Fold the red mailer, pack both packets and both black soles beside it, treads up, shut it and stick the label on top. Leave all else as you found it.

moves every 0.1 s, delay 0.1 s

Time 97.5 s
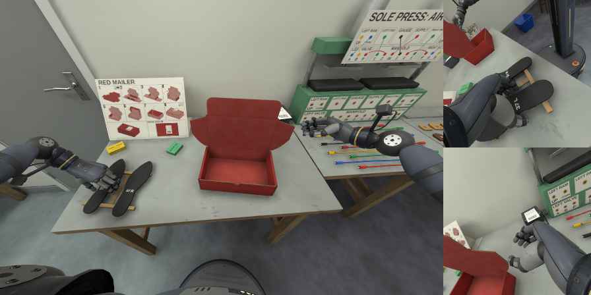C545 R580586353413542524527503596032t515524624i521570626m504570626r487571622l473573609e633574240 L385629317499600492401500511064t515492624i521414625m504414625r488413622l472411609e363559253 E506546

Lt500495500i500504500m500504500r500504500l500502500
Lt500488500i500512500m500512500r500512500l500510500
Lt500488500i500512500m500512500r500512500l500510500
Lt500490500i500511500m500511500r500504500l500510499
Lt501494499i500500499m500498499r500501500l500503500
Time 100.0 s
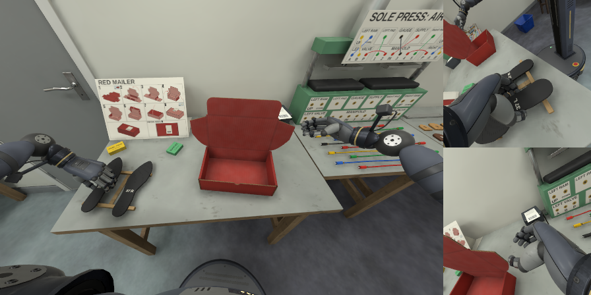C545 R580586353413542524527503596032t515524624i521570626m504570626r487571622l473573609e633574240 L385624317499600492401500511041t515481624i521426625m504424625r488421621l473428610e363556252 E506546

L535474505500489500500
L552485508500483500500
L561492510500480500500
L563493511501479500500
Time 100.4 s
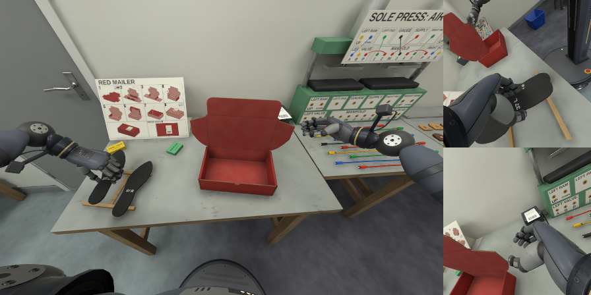C545 R580586353413542524527503596032t515524624i521570626m504570626r487571622l473573609e633574240 L399614319500600492400499496041t515481624i521426625m504424625r488421621l473428610e362551250 E506546

L565494510501479499500
L565494510501479499500
L565493510501479499500
L565493511501479499500
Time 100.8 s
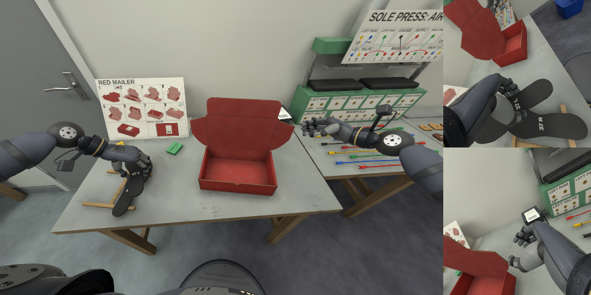C545 R580586353413542524527503596032t515524624i521570626m504570626r487571622l473573609e633574240 L426611323501600492406499466041t515481624i521426625m504424625r488421621l473428610e363557253 E506546

L564493511501479500500
L564493511500479500500
L565493511500479500500
L565493510501479500500
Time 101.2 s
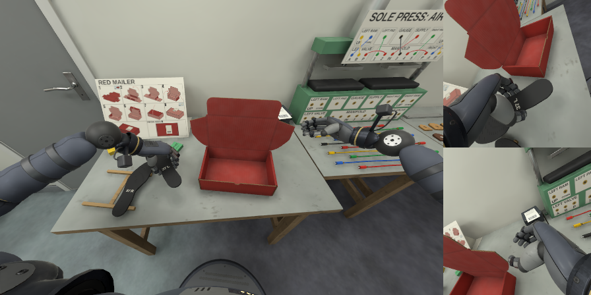C545 R580586353413542524527503596032t515524624i521570626m504570626r487571622l473573609e633574240 L453608327503600493421499439041t515481624i521426625m504424625r488421621l473428610e371575268 E506546

L564493510501479500500
L564493510501479500500
L564493510500479500500
L564493510500479500500
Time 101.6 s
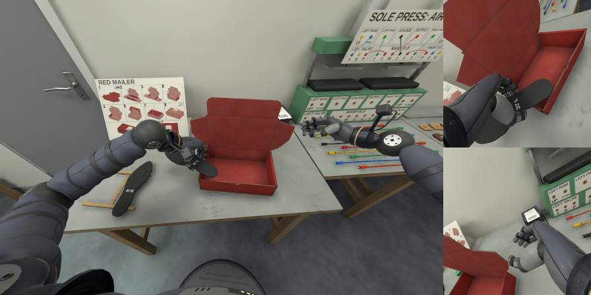C545 R580586353413542524527503596032t515524624i521570626m504570626r487571622l473573609e633574240 L481606331505600495443499418041t515481624i521426625m504424625r488421621l473428610e394589290 E506546

L564494510501480500500e574502538
L564494509501480500500e575496531
L564494509500479500500t499473493r500504500e575488525
L560494508500481500500e565475521
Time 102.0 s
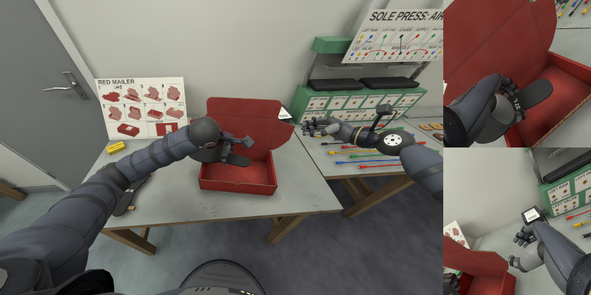C545 R580586353413542524527503596032t515524624i521570626m504570626r487571622l473573609e633574240 L508603335507600497471499404041t515481624i521426625m504424625r488421621l473428610e426591306 E506546

L537496505501488500500e538477513
L512498502
hold
hold
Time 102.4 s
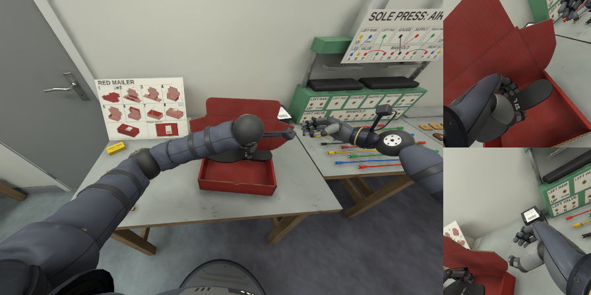C545 R580586353412542524527503596032t515524624i521570626m504570626r487571622l473573609e632574240 L525601338506600499489500401041t514481624i521426625m504424625r487421622l473428610e443584312 E506546

hold
hold
L500500500
hold
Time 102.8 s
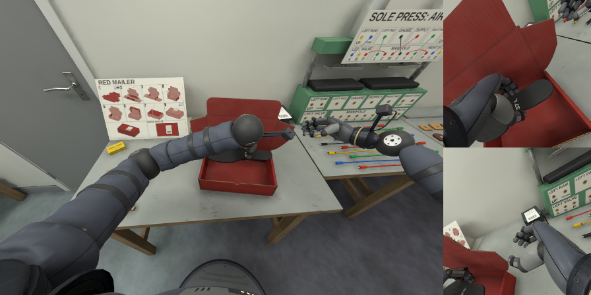C545 R580586353413542524527503596032t515524624i521570626m504570626r487571622l473573609e632574240 L525601338507600499489500401041t514481624i521426625m504424625r487421622l473428610e443584312 E506546

hold
L500500500t501474493i500513497m500509497
hold
hold
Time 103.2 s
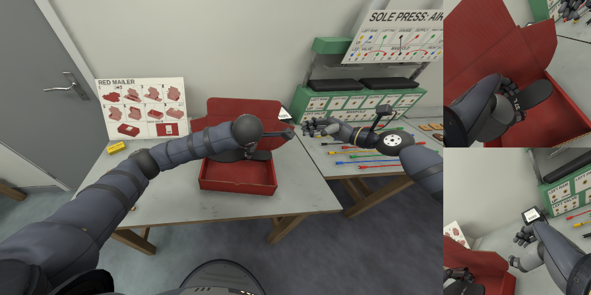C545 R580586353413542524527503596032t515524624i521570626m504570626r487571622l473573609e633574240 L525601338507600499489500401041t514481624i521426625m504424625r487421622l473428610e444584312 E506546

L500515500500502501500e494498501
L500530500500503500500t501472493i500514497e488502499
L500538500500502500500e488510495
L500540500e492516492
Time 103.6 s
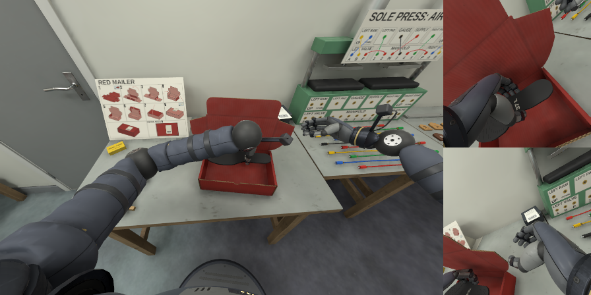C545 R580586353413542524527503596032t515524624i521570626m504570626r487571622l473573609e633574240 L525608338507600499487500401041t514481624i521426625m504424625r487421622l473428610e441584312 E506546

L500540499e494518491
L499538499e495517491
L499529500
L500519500t501479495i500510498m500507498r501504500
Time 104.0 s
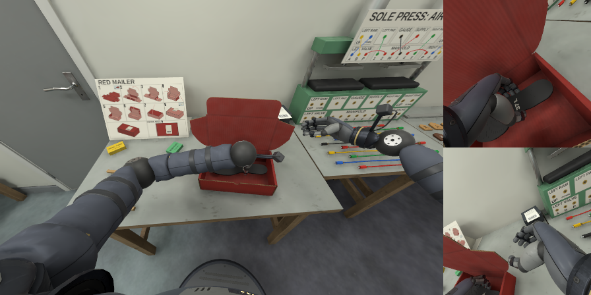C545 R580586353413542524527503596032t515524624i521570626m504570626r487571622l473573609e633574240 L525625338506600499486500401041t514481624i521426625m504424625r487421622l473428610e438591308 E506546

L500510499t500493499i500504500m500502500r500501500
L500503499t500501500i500499500m500499500r500499500l500499500
Lt500502500i500498500m500498500r500497500l500497500
Lt500502500i500496500m500496500r500496500l500496500
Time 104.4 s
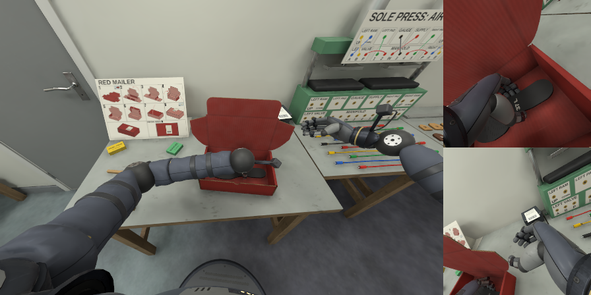C545 R580586353413542524527503596032t515524624i521570626m504570626r487571622l473573609e633574241 L525630338507600499486500401044t514483624i522426625m504424625r487420622l473428610e438593307 E506546

Lt500503500i500496500m500495501r500495500l500495500
Lt501508500i500493500m500490501r500494500l500491500
Lt501508500m500489501r500498500
Lm500488501r500502500l500494500
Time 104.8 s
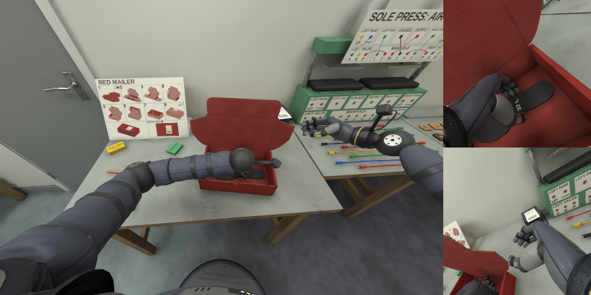C545 R580586353413542524527503596032t515524624i521570626m504570626r487571622l473573609e633574241 L525630338507600499486500401051t514487624i522420625m504421624r487414622l473421610e438593307 E506546

Lt501500500m500491501l500497500
Lt500498500i499499500m500492501
Lt500498500
hold
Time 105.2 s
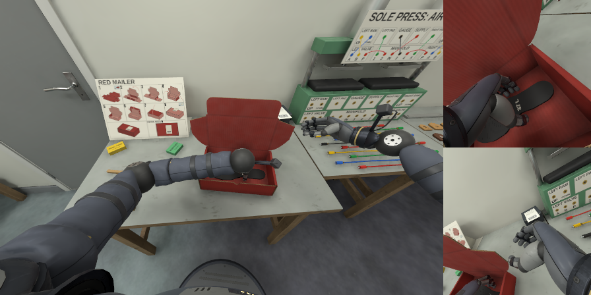C545 R580586353413542524527503596032t515524624i521570626m504570626r487571622l473573609e633574241 L525630338507600499486500401061t515491624i521417625m504412625r487416622l473414610e438593307 E506546

Lm500496501
hold
L500499500m501497501
L500485500m501498502
L500469500
L500461499m500505500e503482510
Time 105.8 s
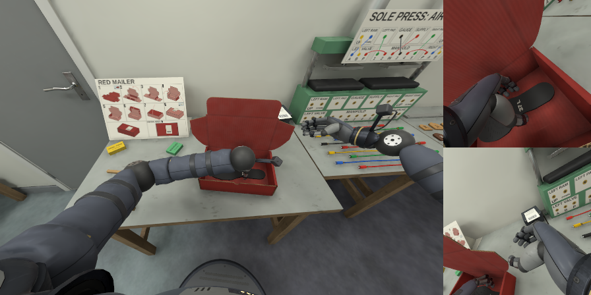C545 R580586353413542524527503596032t515524624i521570626m504570626r487571622l473573609e633574240 L525625338507600499486500401062t515490624i521416625m505409626r487416622l473414610e438593307 E506546

L500460498m499507499e504479511
L499460499
L495463499499502500500r500499500l500499500e498479509
L472477494499511500500e466484503
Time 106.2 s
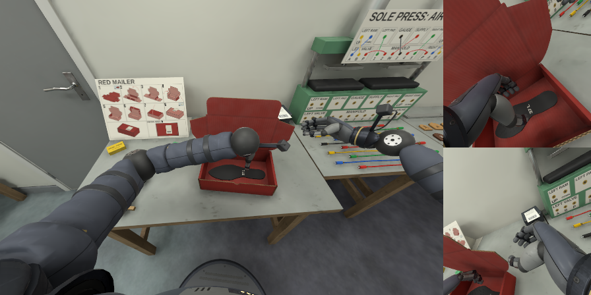C545 R580586353413542524527503596032t515524624i521570626m504570626r487571622l473573609e633574240 L525608337507600499485500401059t515490624i521416625m504416626r487416622l473414610e440585312 E506546

L447491488500520500500m500499500
L433499485500525500500
L431500485500526500500t500501500i500499500
L432501485499526500500
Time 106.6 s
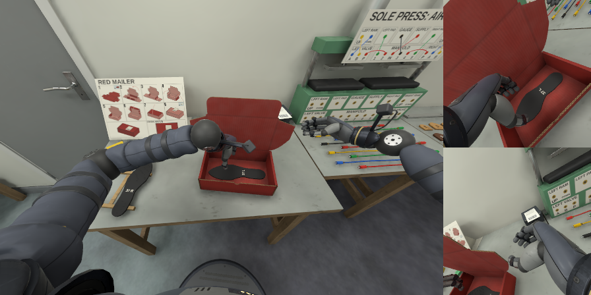C545 R580585353413542524527503596032t515524624i521570626m504570626r487571622l473573609e633574240 L503604332506600497458500409059t515490624i521416625m504415626r487415622l473413610e417581309 E506546

L434501485499526500500r500499500l500499500
L433501485499526500500e429476443
L432502485499526500500t500501500i500499500e437469439
L432504485500526499500e450468438
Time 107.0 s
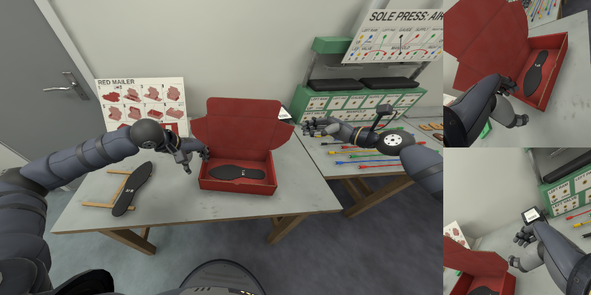C545 R580586353413542524527503596032t515524624i521570626m504570626r487571622l473573609e633574240 L474605326504600495427499432060t515491624i521416625m504415626r487415622l473412610e384575289 E506546

L433506486500526499500m500499500r500499500l500499500
L433508487499526500500
L433510488499526500500t500501500i500499500
L433511487499526500500l499498499
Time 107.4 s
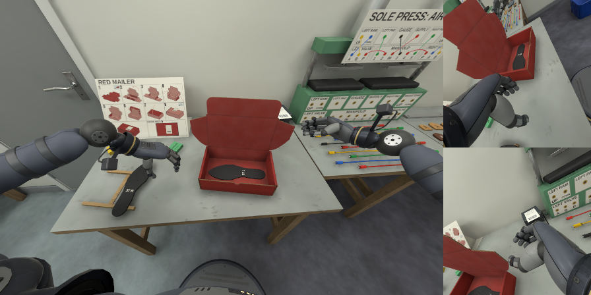C545 R580586353412542524527503596032t515524624i521570626m504570626r487571622l473573609e633574241 L446607321502600493407499464062t515492624i521415625m504415626r487414622l473412609e366562264 E506546

L433511487500526500500m500499500r500499500l500499499
L433511487500526500500l499498499
L437511488499524500500l499496499
L460507492499515500500l499496499
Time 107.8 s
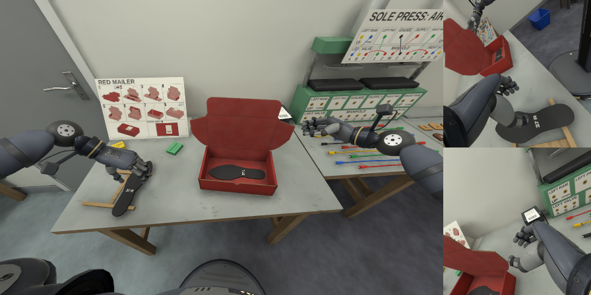C545 R580586353413542524527503596032t515524624i521570626m504570626r487571622l473573609e633574240 L418611315500600494400500501063t515492624i521414625m504414626r487413622l473413610e362553252 E506546

L484503497
L497501499l500501500
Ll500501500
hold
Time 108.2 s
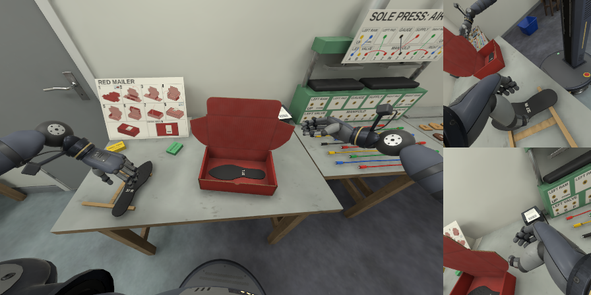C545 R580586353413542524527503596032t515524624i521570626m504570626r487571622l473573609e633574240 L411612314500600493400500510063t515492624i521414625m504414626r487413622l472411609e362552251 E506546

hold
L499501500
L499501500
hold
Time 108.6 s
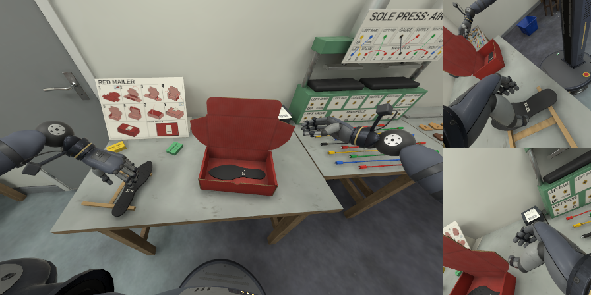C545 R580586353413542524527503596032t515524624i521570626m504570626r487571622l473573609e633574240 L411613314499600493400500510063t515492624i521414625m504414626r487413622l472411609e362552251 E506546

L500500500500501500500
hold
hold
L500515500
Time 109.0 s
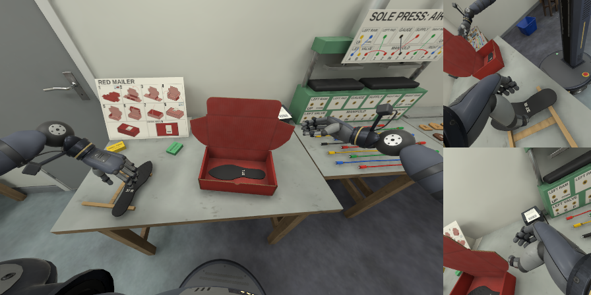C545 R580586353413542524527503596032t515524624i521570626m504570626r487571622l473573609e633574240 L411613314499600493401500511063t515492624i521414625m504414626r487413622l472411609e362552251 E506546

L501531501
L501536500
L500531500
L500520500
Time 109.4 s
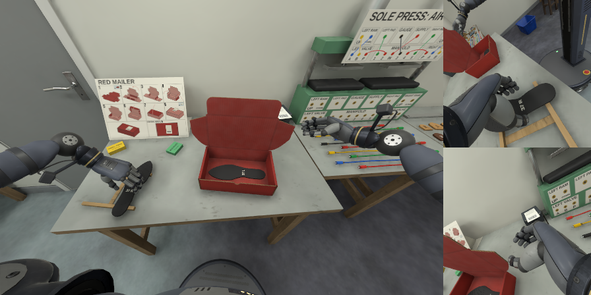C545 R580586353413542524527503596032t515524624i521570626m504570626r487571622l473573609e633574240 L411624314499600492401500511063t515492624i521414625m504414626r487413622l472411609e363555253 E506546

L501511500
hold
L500501500
Lt500496500i500504500m500504500r500504500l500505500
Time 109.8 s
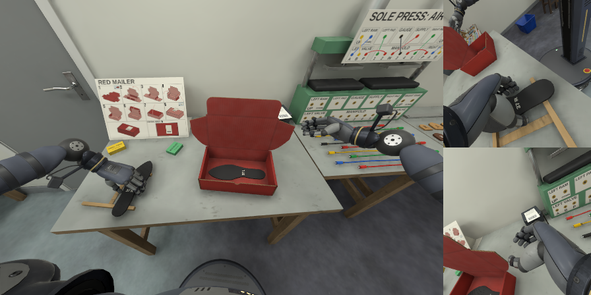C545 R580586353413542524527503596032t515524624i521570626m504570626r487571622l473573609e633574240 L411629314499600493401500511063t515492624i521414625m504414626r487413622l472411609e363557254 E506546

Lt500488500i500512500m500512500r500512500l500513500
Lt500488500i500512500m500512500r500512500l500512500
Lt500489500i500510500m500511500r500511500l500505500
Lt501492499i500501500m500500499r500502499l500501500
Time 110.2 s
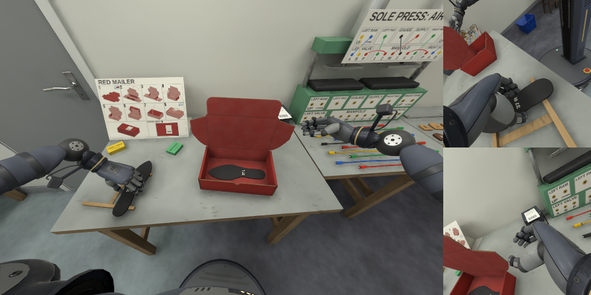C545 R580586353413542524527503596032t515524624i521570626m504570626r487571622l473573609e633574240 L411629314499600493401500511046t515486625i521425625m504424626r487421622l472423609e363557254 E506546

Lt501481496i500505498m500501498r501503499
Lt502471493i500509498m500503498r501505499
Lt500474494i500512497m501506498r501505499
Lt499473493i500517497m501511498l500505500
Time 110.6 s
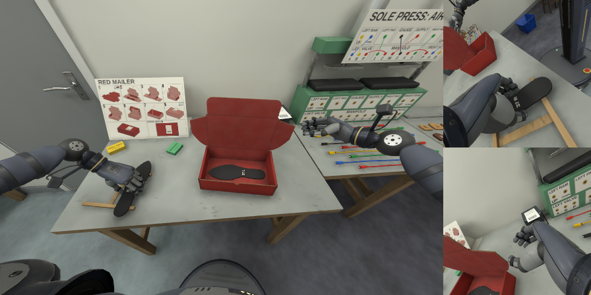C545 R580586353413542524527503596032t515524624i521570626m504570626r487571622l473573609e633574240 L411629314499600493401500511043t517482624i521424625m504423625r487420622l473423609e363557254 E506546

hold
Lt499473493i500516497
Lm500509498
hold
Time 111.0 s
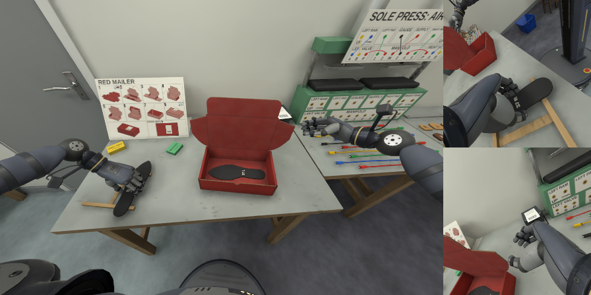C545 R580586353413542524527503596032t515524624i521570626m504570626r487571622l473573609e633574240 L411629314499600493401500511042t516482624i521426625m505425625r488421622l473428609e363557254 E506546

L500499500
L501498500
hold
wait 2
L500489500
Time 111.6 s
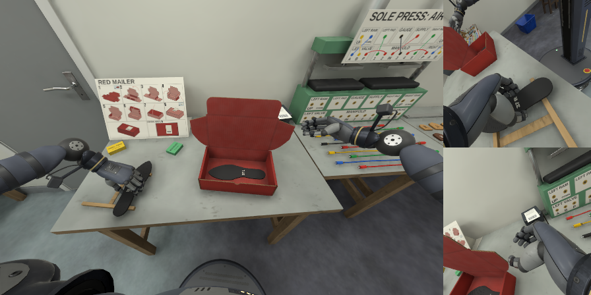C545 R580586353413542524527503596032t515524624i521570626m504570626r487571622l473573609e633574240 L411629314499600493401500511042t516482624i521426625m504425625r488421622l473428609e363557254 E506546

L501476500
L507466501500497500500
L517464503500492500500
L535469507500483500500
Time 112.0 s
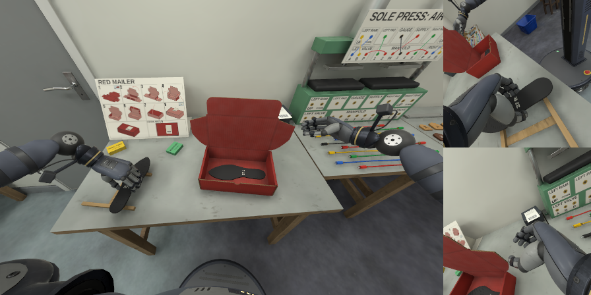C545 R580586353413542524527503596032t515524624i521570626m504570626r487571622l473573609e633574240 L413620314500600493400500509042t516482624i521426625m504425625r488421622l473428609e363555252 E506546

L552478510500476500500
L561482512500472500500
L563482513500471500500
L563483513501471500500e510516531
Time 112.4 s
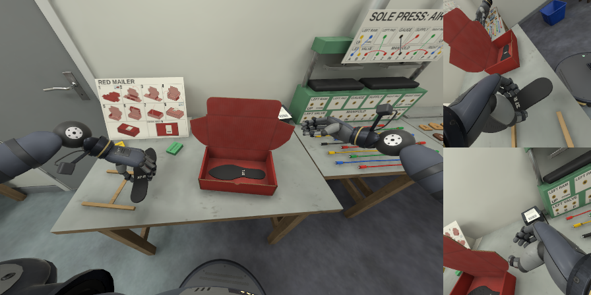C545 R580586353413542524527503596032t515524624i521570626m504570626r487571622l473573609e633574240 L432609318501600492403499477042t516482624i521426625m504425625r488421622l473428609e363556255 E506546

L563484512501471499500e515521538
L564486512501471499500t499472493i499514497e525526550
L565490513500471500500e536529561
L565493515501470500500
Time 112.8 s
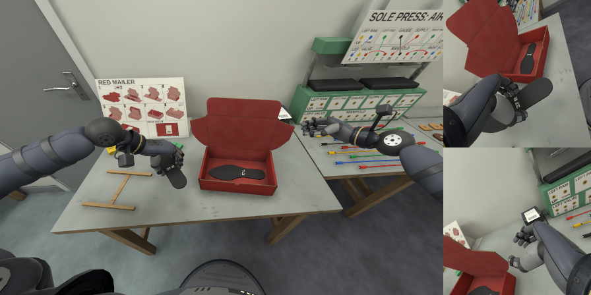C545 R580586353413542524527503596032t515524624i521570626m504570626r487571622l473573609e633574240 L459603323504600493421499439042t516482624i521426625m504425625r488421622l473428609e370565271 E506546

L566496516501470500500
L567498515501470500500
L567499515501470500500
L566500515501470500500
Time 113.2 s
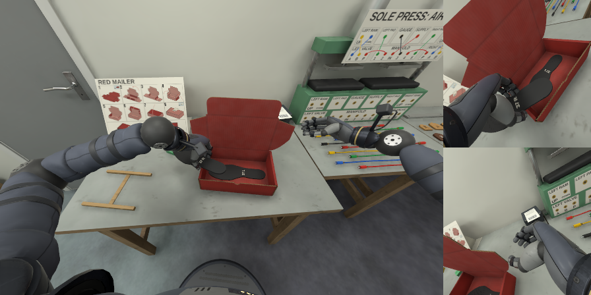C545 R580586353413542524527503596032t515524624i521570626m504570626r487571622l473573609e633574240 L487601329506600496454499411042t515482624i520426625m504425625r487421622l473428609e395576299 E506546

L566500515500470501500
L566500514500470501500e592494525
L564501513501472501500e584477518
L541501508501481501500e552476510
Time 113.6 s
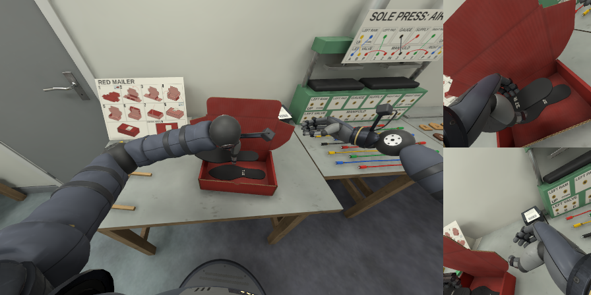C545 R580586353413542524527503596032t515524624i521570626m504570626r487571622l473573609e633574240 L515601336508600498497498400042t515482624i520426625m504425625r487421622l473428609e433578314 E506546

L515500503
hold
hold
hold
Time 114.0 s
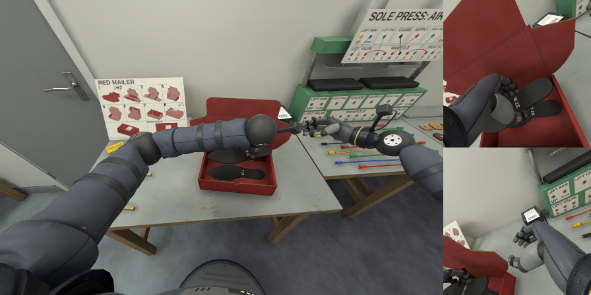C545 R580586353413542524527503596032t515524624i521570626m504570626r487571622l473573609e633574240 L526601338507600500513499401042t515482624i520426625m504425625r487421622l473428609e447572316 E506546

hold
hold
L500500500
hold
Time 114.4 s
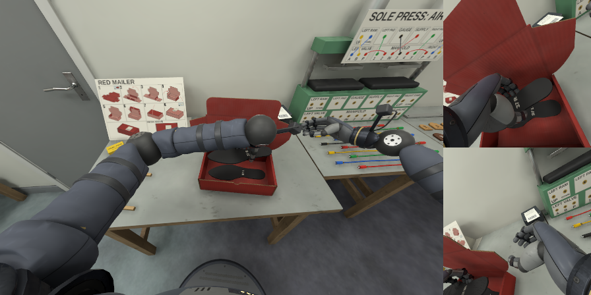C545 R580586353412542524527503596032t515524624i521570626m504570626r487571622l473573609e632574240 L526601338507600500513499401042t515482624i520426625m504425625r487421622l473428609e447572316 E506546

hold
hold
L499514498500502500500e494497501
L498529497500504500500e489501500
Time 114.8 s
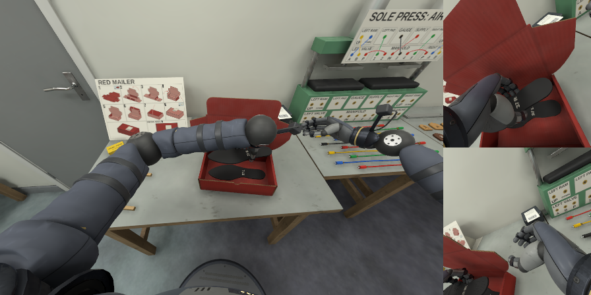C545 R580586353413542524527503596032t515524624i521570626m504570626r487571622l473573609e633574240 L526601338507600500513499401042t515482624i520426625m504425625r487421622l473428609e447572316 E506546

L498536498e492511497
L499538499500501500500e495517495
L500538499e497517495
L500535500e498516495
